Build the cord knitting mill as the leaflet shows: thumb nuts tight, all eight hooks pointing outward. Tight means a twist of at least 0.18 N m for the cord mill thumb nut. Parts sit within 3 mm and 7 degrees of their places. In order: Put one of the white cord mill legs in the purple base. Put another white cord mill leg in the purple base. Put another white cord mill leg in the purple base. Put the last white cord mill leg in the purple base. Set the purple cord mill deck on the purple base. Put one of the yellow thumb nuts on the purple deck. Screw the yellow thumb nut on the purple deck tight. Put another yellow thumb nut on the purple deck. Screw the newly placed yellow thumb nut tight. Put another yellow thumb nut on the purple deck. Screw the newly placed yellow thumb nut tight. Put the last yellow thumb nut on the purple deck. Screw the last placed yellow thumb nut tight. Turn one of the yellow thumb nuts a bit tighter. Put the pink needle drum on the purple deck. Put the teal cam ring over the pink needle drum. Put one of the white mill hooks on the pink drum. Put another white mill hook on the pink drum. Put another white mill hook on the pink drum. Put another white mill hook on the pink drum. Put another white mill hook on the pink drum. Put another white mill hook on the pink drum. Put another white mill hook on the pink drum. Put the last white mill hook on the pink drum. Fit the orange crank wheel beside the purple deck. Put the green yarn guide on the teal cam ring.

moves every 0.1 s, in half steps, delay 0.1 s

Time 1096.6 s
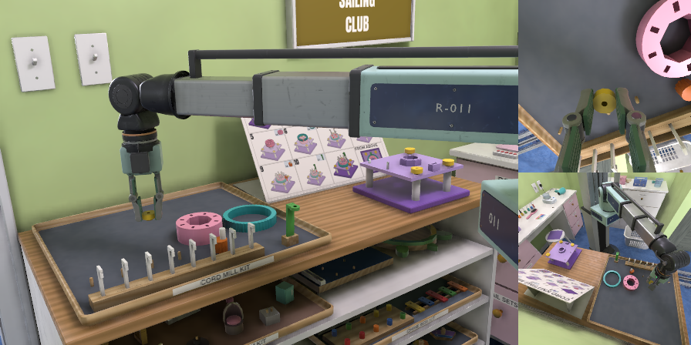C516 R446578479499600500596501527024e469522469

R642482588500394498500
R642484586500394500500
R642484586500396500500
R642484586502396500500
R640482588502396500500
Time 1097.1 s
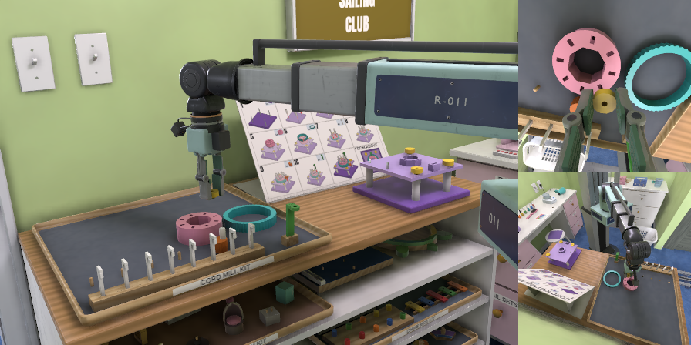C516 R472575495499600499558501581024e491520480

R640482588502394498500
R640482588502394498500
R642482586502394498500
R642482586502394500500
R642482586500394500500
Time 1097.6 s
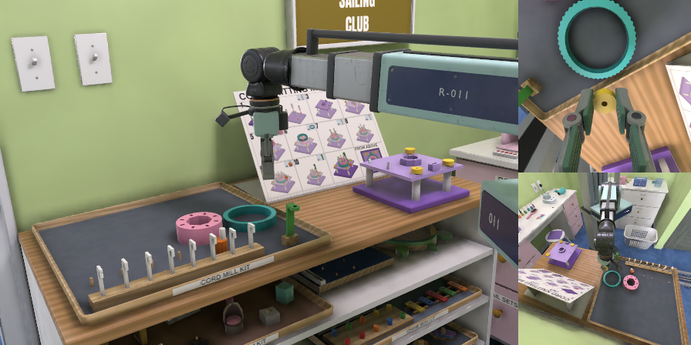C516 R505571515500600500480500598024e522516497

R642482588500394500500
R642482588502396498500
R642482588502396498500
R640482588502396498500
R638484587500396500500
